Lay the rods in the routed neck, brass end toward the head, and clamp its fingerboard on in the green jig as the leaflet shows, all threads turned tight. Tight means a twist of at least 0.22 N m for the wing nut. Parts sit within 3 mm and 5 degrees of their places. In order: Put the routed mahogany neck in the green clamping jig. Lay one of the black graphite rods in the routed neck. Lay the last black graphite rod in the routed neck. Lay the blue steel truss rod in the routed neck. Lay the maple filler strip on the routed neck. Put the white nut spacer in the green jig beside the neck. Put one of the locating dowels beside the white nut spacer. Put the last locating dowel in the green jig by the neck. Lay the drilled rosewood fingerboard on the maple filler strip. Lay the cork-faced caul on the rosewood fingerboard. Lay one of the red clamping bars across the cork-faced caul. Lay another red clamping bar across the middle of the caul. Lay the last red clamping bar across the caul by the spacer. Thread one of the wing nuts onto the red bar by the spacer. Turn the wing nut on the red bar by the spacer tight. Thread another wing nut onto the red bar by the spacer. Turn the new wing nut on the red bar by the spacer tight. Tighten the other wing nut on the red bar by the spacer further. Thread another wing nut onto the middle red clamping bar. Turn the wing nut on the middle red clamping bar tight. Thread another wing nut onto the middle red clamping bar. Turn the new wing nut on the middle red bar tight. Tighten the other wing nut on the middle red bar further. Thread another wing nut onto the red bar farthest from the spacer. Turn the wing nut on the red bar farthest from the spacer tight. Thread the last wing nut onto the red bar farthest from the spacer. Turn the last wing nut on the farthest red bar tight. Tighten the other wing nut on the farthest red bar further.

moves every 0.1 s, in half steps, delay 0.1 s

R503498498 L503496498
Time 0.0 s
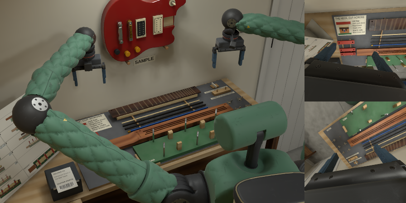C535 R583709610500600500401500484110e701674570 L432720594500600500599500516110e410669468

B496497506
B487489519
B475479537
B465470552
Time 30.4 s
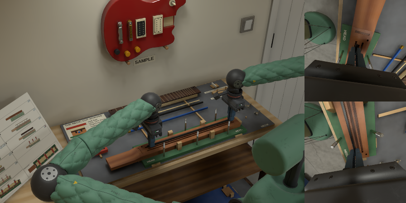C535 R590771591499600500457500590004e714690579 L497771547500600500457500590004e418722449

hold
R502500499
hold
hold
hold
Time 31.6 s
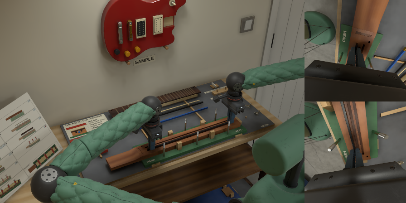C535 R590774591500600500457500590004e713691580 L497774547500600500457500590004e418723450

R502504499 L502504499
R502502499 L502504499
hold
hold
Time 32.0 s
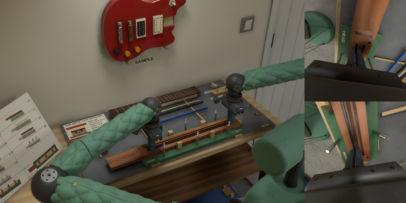C535 R590775591500600500457500590004e713691580 L498775547500600500457500590004e418724450

L500498497
hold
hold
R502498499500500500510 L500498497500500500510
R502498499500500500509 L500498497500500500509
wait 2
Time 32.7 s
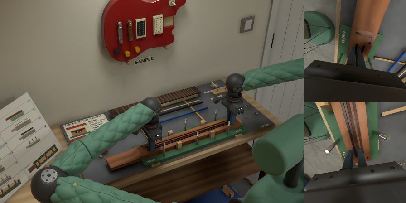C535 R590775591500600500457500590014e713691580 L497775547500600500457500590014e418724449

R500494497 L502496499
R500490497 L502490499
R500488497 L502486499
R502488499 L502484499
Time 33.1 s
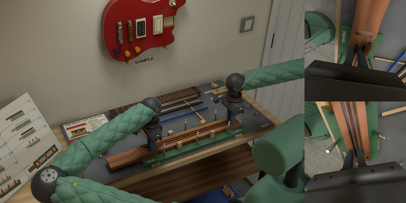C535 R590774591500600500457500590013e713691580 L497774547500600500457500590013e418723449

R498490507e485494504 L496488505
R490494517 L492492516e506492515
R479496536500500500527 L481496534500500500527e508494524
R468498554 L470498553
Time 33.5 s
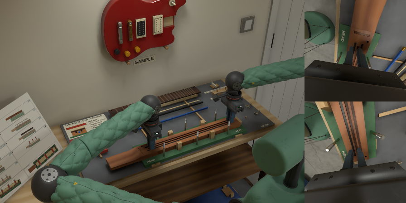C535 R589773594500600500457500590013e711690580 L496773550500600500457500590013e418722451

R457498575 L457500572
R447500593e426506535 L447500593
R441500605e415506537 L441500605501500502500
R437502610e409512539 L437500610
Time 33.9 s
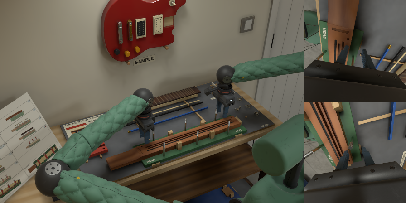C535 R579773610500600499457501590040e698690586 L487773566501600499457501590040e421723460

R437502610e406520538 L437502610
R441502602e411522535 L440502603
R451498587e419522529 L449500589
R463496570 L460496570
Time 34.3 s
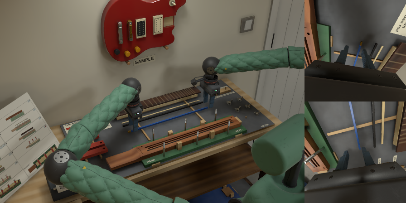C535 R566774632500600499457501590040e682693592 L473774588500600499457501590040e425723472

R475496546 L473494548
R485494526 L484494529
R494494512 L494496512
L500496503
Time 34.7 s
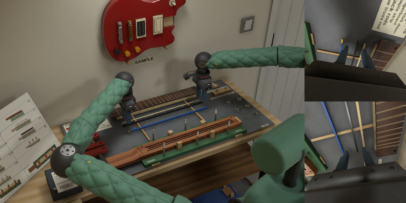C535 R561774641500600500457500590040e677694593 L468774598500600500457500590040e427724477

hold
R502498499
hold
hold
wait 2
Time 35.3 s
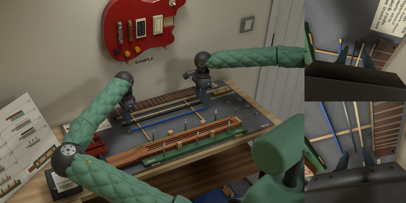C535 R561774642500600500457500590040e677694593 L468774598500600500457500590040e428724477

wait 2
R500508497500500500472 L502506499500500500472
R500516497 L502516499
R499522498 L500522500e505514516
R500520500 L500522500e504510512
R500520497 L502522499
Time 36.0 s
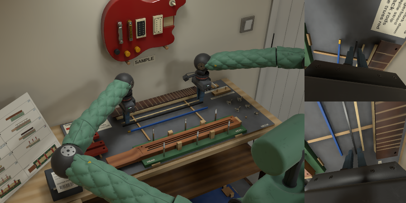C535 R560778642500600500457500590012e676696594 L468778598500600500457500590012e427725477

R502518496 L503520498
R500510497 L502510499
R502504499500500500488 L502502499500500500488
hold
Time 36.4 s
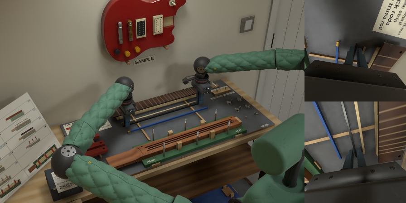C535 R560781642500600500457500590012e676697595 L468782598500600500457500590012e427726478

hold
hold
R502496499
R502490499 L502490499
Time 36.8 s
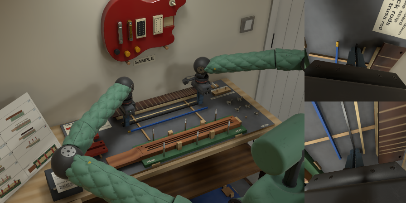C535 R560781642500600500457500590004e676697595 L468781598500600500457500590004e427726478

R502484499 L502484499
R503480498 L502480496
R502480496 L502480496
R506484491 L506484491
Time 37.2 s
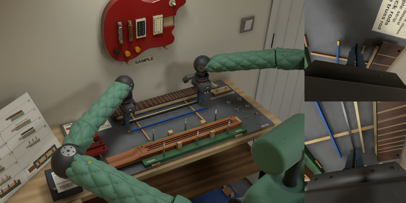C535 R561778642500600500457500590004e676696594 L468779598500600500457500590004e427725477

R510486483e494496499 L510486483
R520476467 L520474467
R530456450 L530456450
R544432429 L541432429e492474469
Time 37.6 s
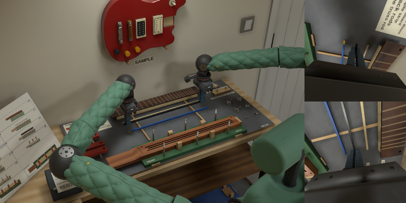C535 R564774636500600500457500590004e682693592 L471774592500600500457500590004e426723473

R552416413 L552418413
R560422400e565470466 L560420400
R563442395e568478467 L563440395
R561468399e561490471 L560468397
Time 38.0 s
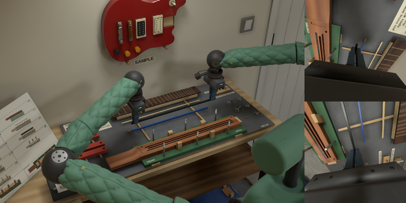C535 R576759616500600501457499590004e697685584 L483759573499600501457499590004e423717462

R556486405e558500477 L556486405
R548498421e545506484 L547498419
R539504436e534508489 L537504437
R528520454e520512497 L527520452
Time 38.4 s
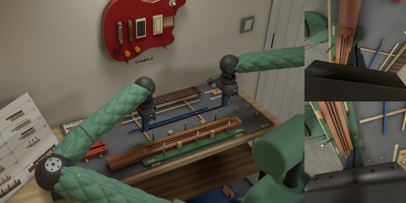C535 R585758600500600501457499590004e709685578 L493758556500600500457500590004e420716454

R519538468 L517538470
R509554486 L508554484
R504560495 L504560495
R502550499 L502550499
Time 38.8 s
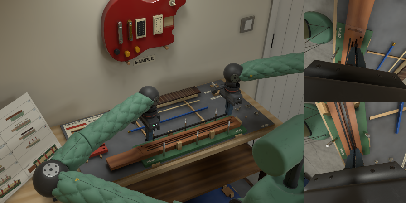C535 R588769596500600500457500590004e711689580 L495769552500600500457500590004e419721452

R502528499e488508511 L500528500
Re488502507 L500510497
hold
hold
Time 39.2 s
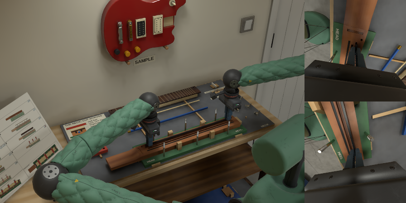C535 R588772596500600500457500590004e710690580 L495773552500600500457500590004e419723452

hold
hold
hold
R502498499
hold
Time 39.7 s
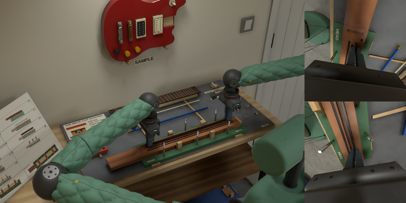C535 R588773596500600500457500590004e710690580 L495773552500600500457500590004e419723452

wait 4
R502500499 L502502499
R502504499 L502506499
R500506500 L500506497
R500506500 L500504497
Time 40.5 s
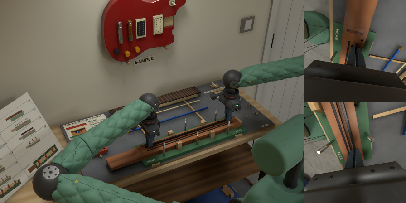C535 R588774596500600500457500590004e710690581 L495774552500600500457500590004e418723452

R502504499 L502504499e500502507
R502504499 L502504499e502502509
R502502499 Le502498506
hold
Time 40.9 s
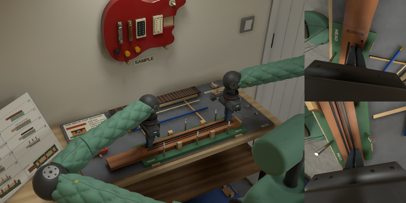C535 R588775596500600500457500590004e710691581 L495775552500600500457500590004e418723452

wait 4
L500498497
L499500498
hold
hold
L500498497
hold
R502498499500500500510 L500498497500500500510
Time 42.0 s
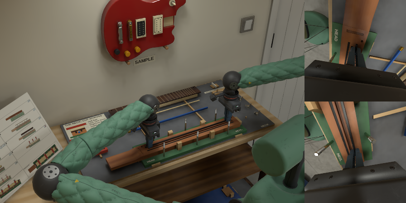C535 R588775596500600500457500590004e710691581 L495775552500600500457500590004e419723452

R502496499500500500509 L500498497500500500509
hold
R500498497
R500496497 L502496499
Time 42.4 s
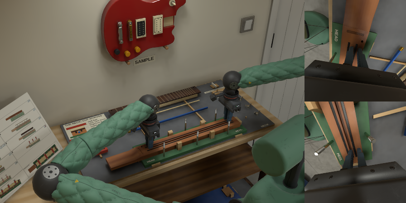C535 R588775596500600500457500590013e710691581 L495775552500600500457500590013e419723452

R500490497 L500490497
R502486499 L500486497
R502486499 L502486499
R498490504 L499490506
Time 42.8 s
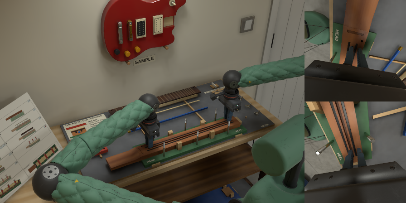C535 R588773596500600500457500590013e710690581 L495773552500600500457500590013e419722452

R490494513 L491494514
R480498527500500500527 L482496529500500500527
R469498546e456498521 L472498546
R458498564e442498526 L464498565
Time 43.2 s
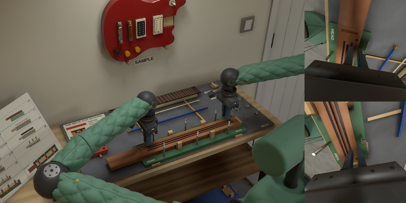C535 R584773602500600500457500590017e706690583 L491773558500600500457500590015e419722455

R447500580e427504533 L451498582
R442502586e421510535 L447500590
R442502586e418514534 L447502590
R451502575e427516530 L455502576
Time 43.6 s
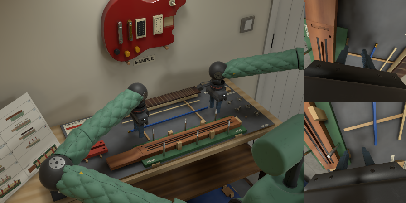C535 R572774619500600499457501590040e692690588 L481774576501600499457501590040e422723464

R460500560e438516524 L463500560
R474498542e452514519 L476496541
R485496524 L485496524
R493496510 L494496512
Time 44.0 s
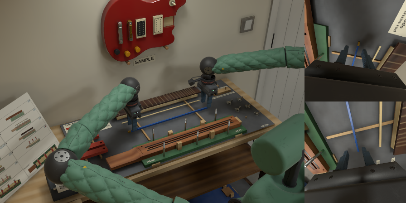C535 R566774629500600499457501590040e684692591 L475774586500600499457501590040e424723469

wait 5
R502496499
hold
hold
hold
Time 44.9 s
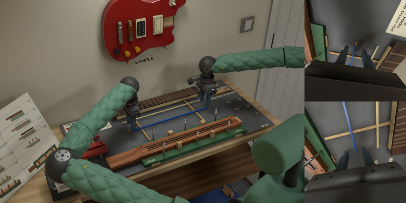C535 R565774630500600500457500590040e684692591 L474774586500600500457500590040e424723470

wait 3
R502506499500500500472 L502506499500500500472
R502516499 L503514500
R500524497 L503520500
R500524497 L503520500
R500522497 L502522499
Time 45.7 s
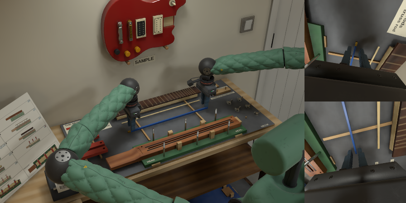C535 R565778630500600500457500590012e683694592 L475777587500600500457500590013e424725470

R502518499 L502520499
R502510499
hold
L502496499
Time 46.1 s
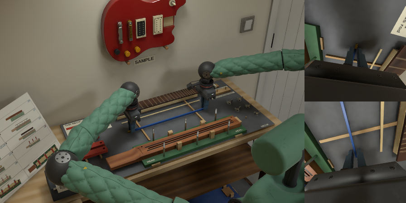C535 R565781630500600500457500590012e683695593 L475781587500600500457500590012e424726470

R503496498501500502488 L502498499501500502488
hold
L502496499500500500500
hold
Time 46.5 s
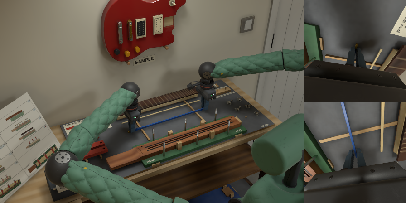C535 R565781629500600500457500590005e684695593 L475781587500600500457500590006e424726470

hold
R502490499 L502490496
R502484499 L502482496
R502478499 L502478499
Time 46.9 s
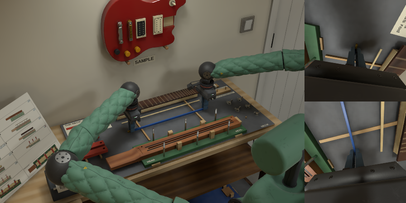C535 R565781629500600500457500590005e684695592 L475781587500600500457500590006e424726470

R502476496e486494501 L503476498
R506464491 L506462491
R513448480 L513446480e504478499
R525426464 L525424464
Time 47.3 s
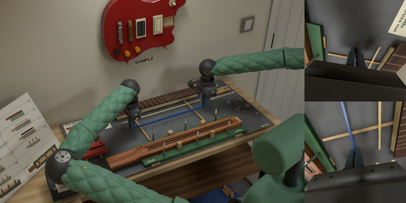C535 R565775629499600500457500590005e686691590 L475775586500600500457500590006e424723469

R536412448 L536412448
R550422427e546470471 L550422427
R558446411 L558446414
R563472405 L563472405e489494466
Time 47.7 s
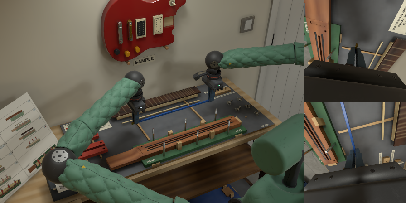C535 R574760617499600501457499590005e698685583 L483760574499600500457499590006e423717462

R562490406 L562488406e490494467
R556504418 L556502418e491498472
R545514431 L545512431
R531534452 L533534450
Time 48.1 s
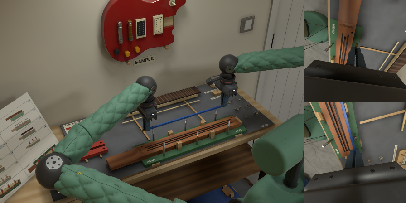C535 R585758599499600501457499590005e711686578 L495758556499600500457499590006e421715454

R520552470e504520509 L522552469
R511556484 L511558484
R504548492 L504550492
R501532494 L502532496
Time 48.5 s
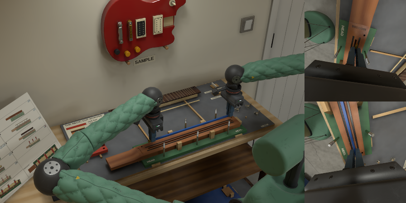C535 R589769594500600500457500590005e712689579 L499769551500600500457500590006e419720453

R500516497 L500516497
hold
hold
hold
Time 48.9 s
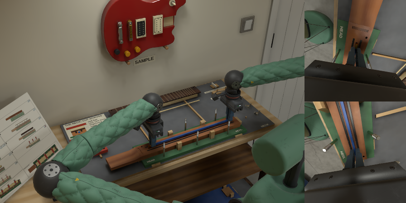C535 R589772594500600500457500590005e712690580 L499772551500600500457500590006e419722453

hold
hold
hold
hold
hold
R500496497
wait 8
R500502497 L502502499
R500506497 L502508499
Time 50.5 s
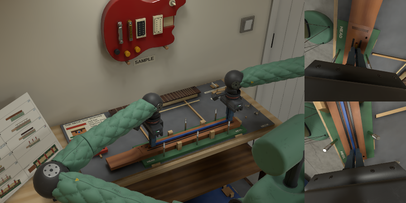C535 R589773594500600500457500590005e712690580 L498772551500600500457500590006e419722453

R500508497 L502508499
R500506497 L502506499
R500504497 L502504499
R500502497 L503504498
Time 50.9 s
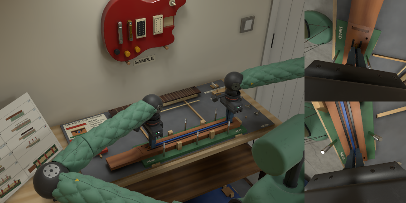C535 R589775593500600500457500590005e712691581 L498774551500600500457500590006e419723453

R499500498 L502502499
hold
hold
R500498497500500500510 L502498499500500500510
R500498497500500500508 L503498498500500500508
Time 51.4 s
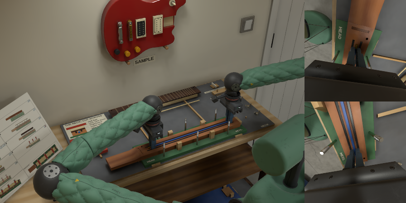C535 R589775594500600500457500590005e712691581 L498775551500600500457500590006e419723453

hold
hold
R500496500
R500492500 L502492499
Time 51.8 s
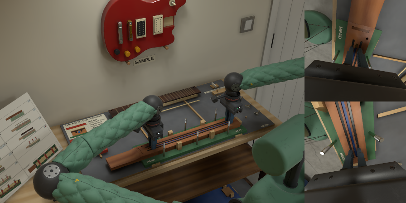C535 R589775593500600500457500590013e711691581 L499775551500600500457500590014e419723453

R502488499e491494502 L500488497
R502486499 L500484497
R498488501 L499486496
R492494513 L495486494
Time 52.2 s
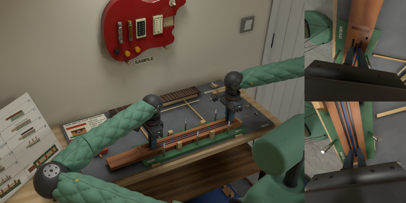C535 R589773594500600500457500590013e711690580 L499773551500600500457500590014e419722453

R483496528500500500527 L487484490500500500527
R472498549 L476478481e494498475
R461498567 L466472471e492498463
R449500591e427506533 L458476464e488502451
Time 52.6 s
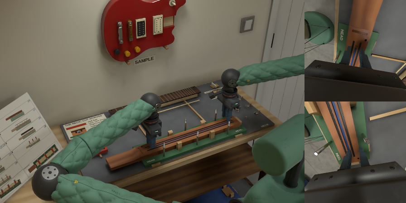C535 R584773601500600500457500590040e705690583 L495770548500600500457500590041e418721447

R438500607e413510538 L456484461
R435506617e406516541 L459492466
R433510618e403522541 L467496472
R438508614e402526539 L481498482
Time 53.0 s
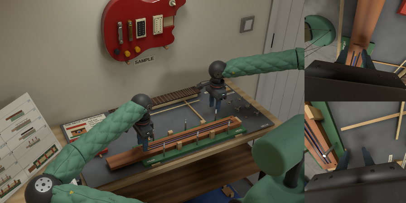C535 R572774623500600499457501590040e689692590 L486767541500600500457500591041e415723436

R443504603e407526533 L492498489
R455500584e421524525 L499496496
R467498565e433522521
R480496540
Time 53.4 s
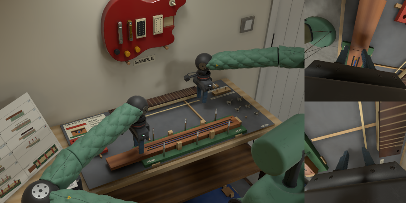C535 R560776643500600499457501590040e674696594 L484768539500600500457500590041e415723434

R490494523
R497496510
hold
hold
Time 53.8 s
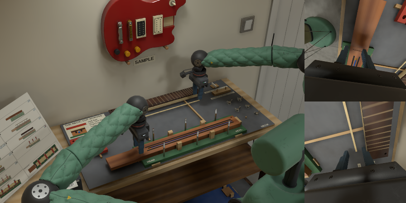C535 R558775647500600500457500590040e672696595 L484768539500600500457500590041e415723434

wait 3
R504498499
L504496499
R504498499
R504498499
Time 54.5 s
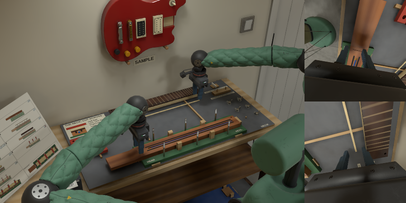C535 R558775648500600500457500590040e672696595 L484768539500600500457500590041e415723434

hold
hold
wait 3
R502506499500500500472
R502516499
